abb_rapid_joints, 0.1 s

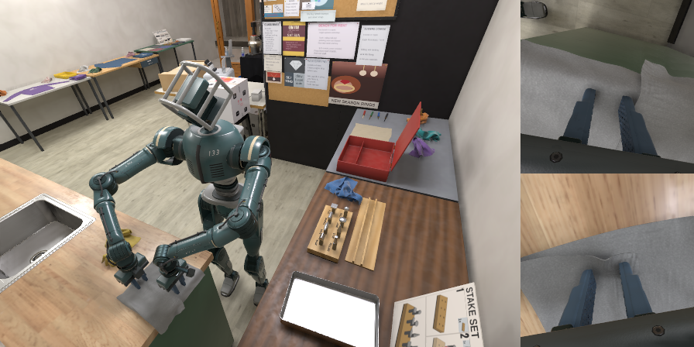R joints 84 27 -108 78 89 -69 -30, 520 -143 75, 0 0 -100, -99 15 0, 27. L joints 82 11 -106 75 87 -71 -33, 490 21 73, 0 -1 -100, 99 -15 0, 27. Torso joints 502. Base. Camera 844 551 1005, -74 -30 -61, -33 94 -7
T_ROB_R: MoveAbsJ [83.8,26.8,-107.6,77.7,88.9,-68.9,-29.7], vmax, fine, tool0;
T_ROB_R: g_MoveTo 27.0;
T_ROB_L: MoveAbsJ [82.0,11.4,-106.0,75.1,86.8,-70.8,-33.0], vmax, fine, tool0;
T_ROB_L: g_MoveTo 26.9;
Set_torso [502.4];
Set_base [0.0,0.0,0.0];

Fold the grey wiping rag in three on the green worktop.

T_ROB_R: MoveAbsJ [83.7,27.8,-107.6,78.0,88.7,-68.9,-30.3], vmax, fine, tool0;
T_ROB_L: MoveAbsJ [81.8,11.3,-106.1,74.9,86.7,-70.7,-33.1], vmax, fine, tool0;
